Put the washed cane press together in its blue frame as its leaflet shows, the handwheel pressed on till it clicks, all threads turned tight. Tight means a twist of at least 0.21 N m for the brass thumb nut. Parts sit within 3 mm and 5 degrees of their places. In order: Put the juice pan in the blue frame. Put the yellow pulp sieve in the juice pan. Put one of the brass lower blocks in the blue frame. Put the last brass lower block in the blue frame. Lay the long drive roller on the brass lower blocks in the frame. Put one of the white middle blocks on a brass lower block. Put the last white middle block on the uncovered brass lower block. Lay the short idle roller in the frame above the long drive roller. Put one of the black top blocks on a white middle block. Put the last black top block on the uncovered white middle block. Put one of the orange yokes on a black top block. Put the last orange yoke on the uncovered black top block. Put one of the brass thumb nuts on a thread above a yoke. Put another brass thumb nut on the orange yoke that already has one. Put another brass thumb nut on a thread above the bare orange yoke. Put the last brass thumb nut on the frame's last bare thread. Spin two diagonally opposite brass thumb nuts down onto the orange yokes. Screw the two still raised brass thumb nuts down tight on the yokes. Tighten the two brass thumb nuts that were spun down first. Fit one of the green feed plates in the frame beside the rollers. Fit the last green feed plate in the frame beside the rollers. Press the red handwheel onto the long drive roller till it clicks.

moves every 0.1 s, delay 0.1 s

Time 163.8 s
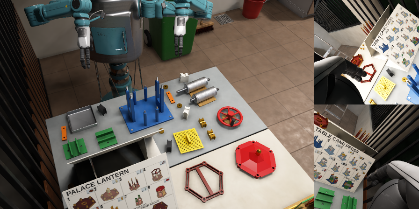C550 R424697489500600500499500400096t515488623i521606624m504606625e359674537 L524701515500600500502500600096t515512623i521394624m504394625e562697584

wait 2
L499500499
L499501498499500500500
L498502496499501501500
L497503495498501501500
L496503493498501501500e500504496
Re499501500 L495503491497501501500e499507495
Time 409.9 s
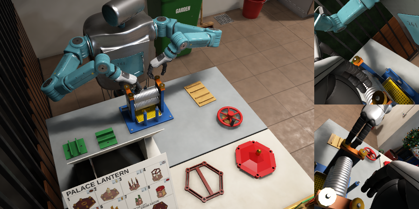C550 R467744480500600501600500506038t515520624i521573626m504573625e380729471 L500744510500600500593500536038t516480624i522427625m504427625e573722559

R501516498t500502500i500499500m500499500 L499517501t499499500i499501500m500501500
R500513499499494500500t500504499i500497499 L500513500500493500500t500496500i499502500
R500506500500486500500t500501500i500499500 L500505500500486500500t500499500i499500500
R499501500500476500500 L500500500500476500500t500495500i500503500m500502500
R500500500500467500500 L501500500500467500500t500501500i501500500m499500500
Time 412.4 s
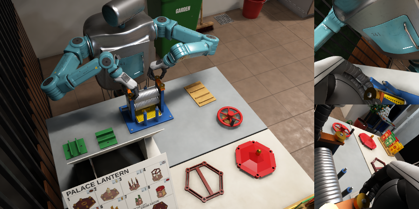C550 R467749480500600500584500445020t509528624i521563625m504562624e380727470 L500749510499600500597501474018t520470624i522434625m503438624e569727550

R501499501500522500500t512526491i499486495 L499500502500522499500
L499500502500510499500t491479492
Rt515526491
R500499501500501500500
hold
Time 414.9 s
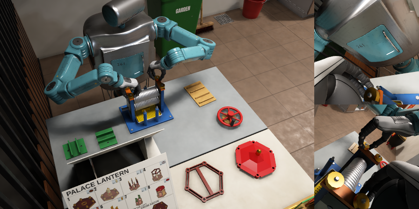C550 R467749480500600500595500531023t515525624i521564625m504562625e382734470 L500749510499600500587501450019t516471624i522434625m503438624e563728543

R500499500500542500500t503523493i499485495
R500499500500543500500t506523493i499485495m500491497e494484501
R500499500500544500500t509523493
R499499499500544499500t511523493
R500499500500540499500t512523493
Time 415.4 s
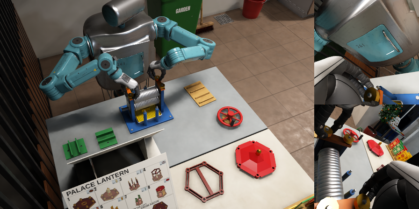C550 R467750480499600500591501458020t508527623i522562624m504562625e379727471 L500749510499600500587501450019t516471624i522434625m503438624e563728543

R500499500500534500500
R500499501500521500500t515524492
R500499501500509500500
Rt518524492
hold
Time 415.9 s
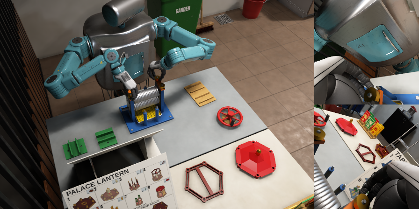C550 R467749479500600500567500426019t506528623i522562624m504561625e386723470 L500749510499600500587501450019t516471624i522434625m503438624e563728543

Rt515521494i498488496m500493497 Lt495482494i499513496m501504499
Rt507509499i499495499m500497499 Lt496492498i499506499m501502500
Rt499500500i500501500m500501500 Lt500501500i500499500m500499500
Rt500499500 Li500499500
Rt500498500i500502500m500502500 L500500502t499501500i500498500m500497500
Rt501498500i500502500m500502500 Lt499501500i500498500m500498500
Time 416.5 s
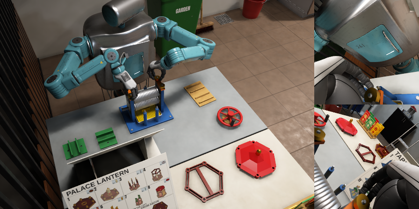C550 R467749479500600500567500426022t505526623i522564625m503563625e386723470 L499749510499600500586501450023t517473624i522433625m503437625e563728542

Rt502496500i500504500m500505500 Lt499503500i500495500m500495500
Rt506490501i499511500m501513500 Lt499509500i500491500m500488500
Rt507493501 Lt499510500i499494500m501490500
Rt506496501i499507500m501508500 Lt499506500
Rt504500500m500502500
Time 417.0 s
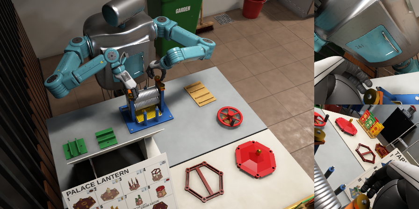C550 R467749480500600500566500425043t511517624i521575625m504576625e386723470 L500749511500600500586500449042t515482624i522425625m504425625e563728542

Lt500499500
Rt502500500 L500499500
R500492500 L500491500
R499481500t501498500i500502500m500502500 L500480500t500498500i500502500m500501500
R495470497t500493500i500508500m500507500 L502470504500493500500t500495500i500503500e503480505
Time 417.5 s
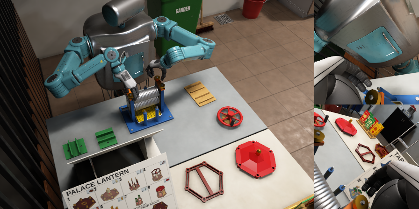C550 R467747480500600500566500425044t515517624i521576625m504576625e386722470 L500747511500600500586500449042t515482624i521425625m504424625e563727542

R490462494t500491500i500509500m500509500 L504463510500485500500t500499500i500501500
R479460486500499500500 L510459523500478500500t500495499i500504499m500502500
R467463479m500503500 L516459535500474500500t500501500i499500500
R459470474500499500500 L519464543500472500500i500499500
R458478473500499500500 L520471547501473500500i500498500
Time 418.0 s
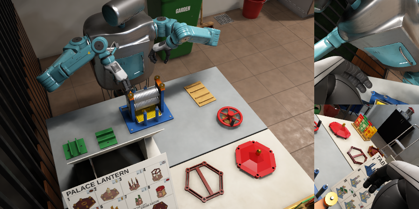C550 R456728473500600500567500426061t515509624i521584625m504585625e379715472 L505727522500600500598500481036t515478624i521428625m504427625e570716553

R461486474500499501500e465502512 L519479544501476501500t500501500i500499500e521491556
R466492477500499501500 L517486538501479501500e515495552
R474498483 L513493529501484500500e510500541
R482503488 L509499521501489500500e506503529
R490504493500500500500 L505501511501494500500e503501519
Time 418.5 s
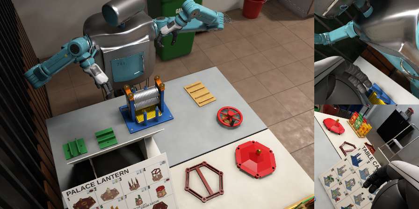C550 R439723461500600500569500427061t515508624i521585625m504585625e363716478 L513719542500600500598500520038t515480624i521426625m504427625e579713580

L502501504e501500507
R500500499 L500501501500500500500
hold
hold
R500496501e506504497 L500495501e499508484
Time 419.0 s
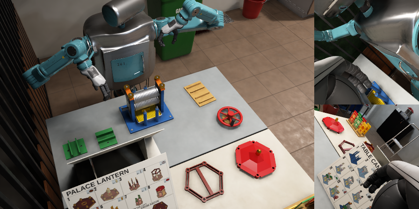C550 R437723460500600500569500427061t515508624i521585625m504585625e360717478 L514719544500600500597500523038t515480624i521426625m504427625e580713585

R499489502e513506494 L500489501e497515468
R500486501e515505494 L500487500500500500500e493515464
R500490499e515505495 L500490499e491513467
R500497499e512507496 L501496498e492512475
Le496509487
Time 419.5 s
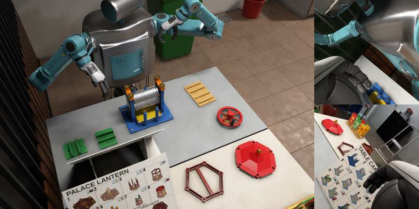C550 R437718460501600500569500427061t515508624i521585625m504585625e366719476 L514714544500600500597500523038t515480624i521426625m504427625e578719572

R501501499
hold
hold
B498501500
B491507500
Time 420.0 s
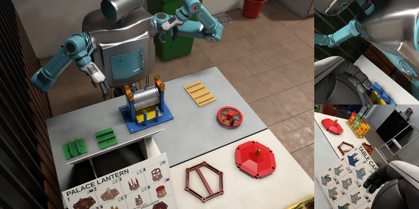C550 R437719460500600500569500427061t515508624i521585625m504585625e368721476 L514714544500600500597500523038t515480624i521426625m504427625e577721569

B479516501
B466524501
B459529501
B458530501
B462527501
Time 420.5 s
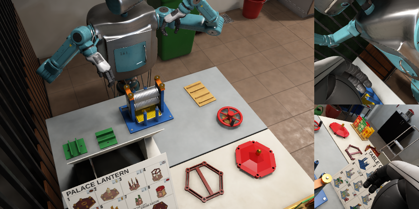C550 R441719479500600500569500428061t515508624i521585625m504585625e371721491 L518714563500600500597500523038t515480624i521426625m504427625e580721585

L500500499 B471521501
B484512501
hold
hold
hold
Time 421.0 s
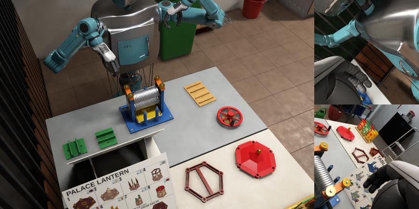C550 R445719492500600500569500428061t515508624i521585625m504585625e375721507 L521714576500600500597500524038t515480624i521426625m504427625e584721602

hold
hold
hold
hold
hold
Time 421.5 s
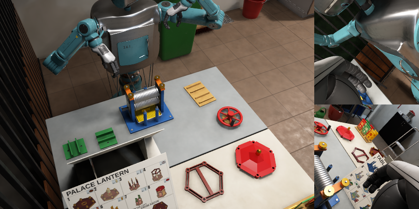C550 R445719491500600500569500428061t515508624i521585625m504585625e375721507 L521714576500600500597500524038t515480624i521426625m504427625e584721601

R499507493500501500500e493500503
R497516485500503500500e485502506
R494526477500505500500
R494534473500506500500
R494542469500507500500
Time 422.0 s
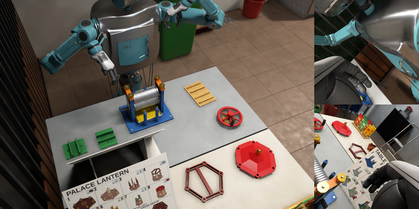C550 R443727484500600500565500424061t515508624i521585625m504585625e371722509 L521714576500600500597500524038t515480624i521426625m504427625e584721601

R493547467499508500500
R493551468499508500500
R493553470500508500500
R494554471500508500500
R494554473499508500500
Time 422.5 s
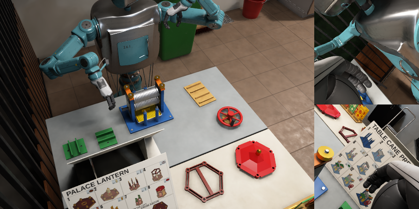C550 R440753468500600501554501416061t515508624i521585625m504585625e365734512 L521714576500600500597500524038t515480624i521426625m504427625e584721601

R494553476499508500500
R495551479499508500500
R497546484499507500500
R499539490499505500500
R500529494499504500500
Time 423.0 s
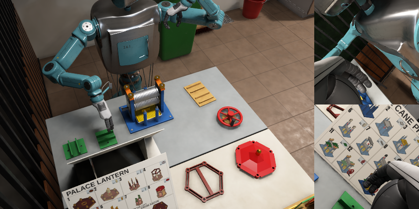C550 R437779456500600500542500409061t515508624i521585625m504585625e365744515 L521714576500600500597500524038t515480624i521426625m504427625e584721601

R500521498
R500512499500501500500
hold
hold
hold
R500509501
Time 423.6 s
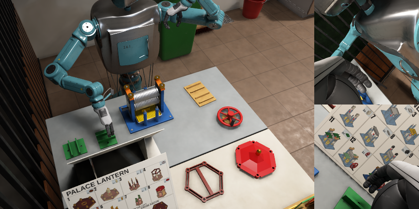C550 R437787455500600500540500408061t515508624i521585625m504585625e366748516 L521714576500600500597500524038t515480624i521426625m504427625e584721601

R500519500
R500525500
R500526500
R500522500
R501516501t500504500i500497500m500497500
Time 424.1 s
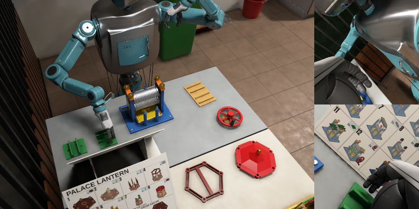C550 R437798455500600500540500408061t515508624i521585625m504585625e366752518 L521714576500600500597500524038t515480624i521426625m504427625e584721601

R501509500t500507500i500494500m500495500
Rm500495500
Rt500505500i500495500m500495500
Rt500504500i500495500m500495500
Ri500495500m500495500
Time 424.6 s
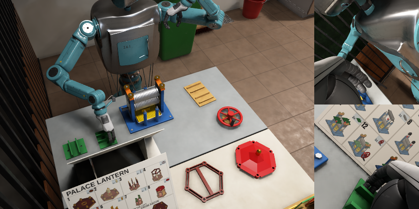C550 R437801455500600500540500408049t515515624i521579625m504580625e366753518 L521714576500600500597500524038t515480624i521426625m504427625e584721601

Rt500504500i500496500m500495500
Ri500496500m500495500
Rt500499500i500499500m500495500
Rt500504500i500498500m500499500
Rt501513498i500494499m500497499
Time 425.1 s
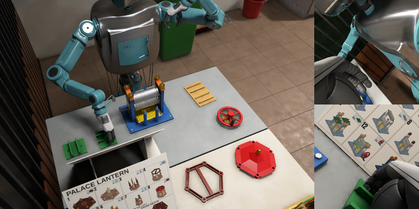C550 R437801455500600500540500408042t515516624i521574625m504573626e366753518 L521714576500600500597500524038t515480624i521426625m504427625e584721601

Rt502522496i499489498m500495498
Ri499488498m500494498
Rt501521495i499486497m500491497
Ri500485497
hold
hold
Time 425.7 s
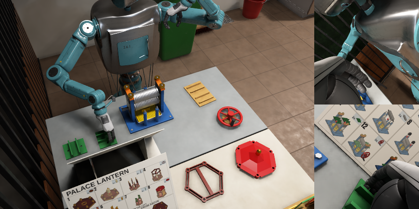C550 R437801455500600500540500408039t515520624i521573625m504573625e366753518 L521714576500600500597500524038t515480624i521426625m504427625e584721601

R500490500
R500480500500499500500
R501467500500495500500
R502458501500490500500
R504449502500485500500
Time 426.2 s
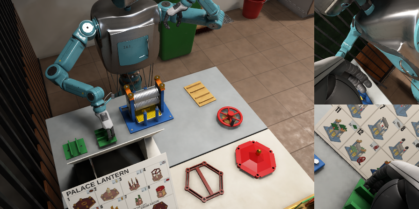C550 R437793456500600500542500409039t515519624i521573625m504573625e366750517 L521714576500600500597500524038t515480624i521426625m504427625e584721601

R507443504500481500500e500476491
R511440506500480500500e505475489
R514440507501479500500
R518442509501479500500
R521444510500480500500
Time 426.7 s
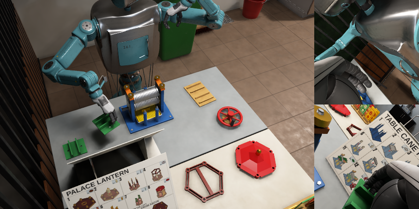C550 R442764458500600500570500428039t515519624i521573625m504573625e367739512 L521714576500600500597500524038t515480624i521426625m504427625e584721601

R525445512500480500500
R529447514500480500500
R533450516500480500500
R536455519500480500500
R541462522500479500500
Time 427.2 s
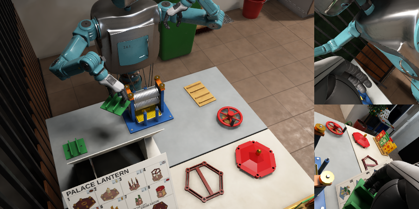C550 R456735465500600500591500459039t515519624i521573625m504573625e383727504 L521714576500600500597500524038t515480624i521426625m504427625e584721601

R546472524500480500500
R549493524500480500500
R547514524500480500500e534501499
R538535519500480500500
R527548514500480499500
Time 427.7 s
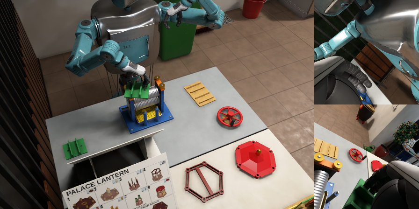C550 R480726477499600500600501496039t515519624i521573625m504573625e405720502 L521714576500600500597500524038t515480624i521426625m504427625e584721601

R517555509500480499500
R510554505500482500500
R506548503500484500500
R503541502500487500500
R501531501500490500500
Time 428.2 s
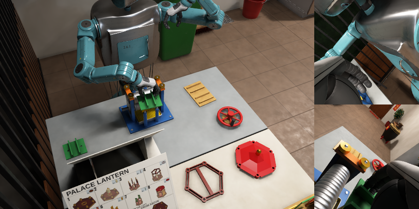C550 R489753482500600500595500530039t515519624i521573625m504573625e411734503 L521714576500600500597500524038t515480624i521426625m504427625e584721601

R500522500500494500500
R500512500500497500500
hold
hold
hold
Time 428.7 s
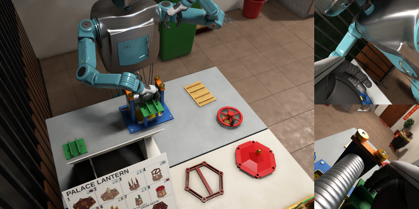C550 R489763482500600500592500540039t515519624i521573625m504573625e412739504 L521714576500600500597500524038t515480624i521426625m504427625e584721601

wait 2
R500502500
R500504500499500499500
R499505500
R499504500
R500504500
